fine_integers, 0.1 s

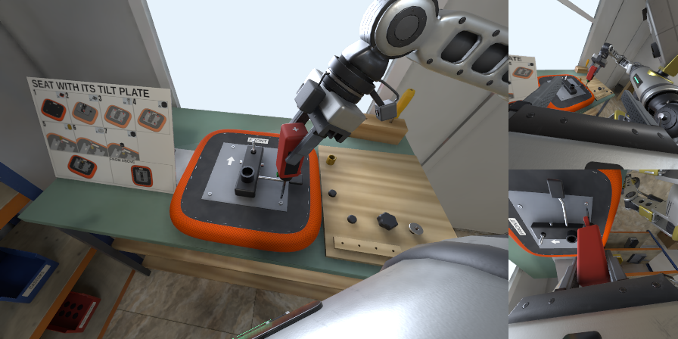R 332 -184 266, 11 46 -88, -97 22 0, 42. L 277 279 416, 21 -98 -7, -96 -22 17, 110. Base. Head -21 50. Camera 112 -28 517, 60 -23 -77, -36 -93 0
33214,-18366,26639,-16994,21323,4195,4171,27657,27939,41587,14835,-10001,11988,11000,0,0,0,-3706,8732

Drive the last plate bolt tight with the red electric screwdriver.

33189,-18417,26490,-16987,21323,4185,131,27635,27947,41577,14832,-9999,11989,11000,0,-3,1,-3703,8732
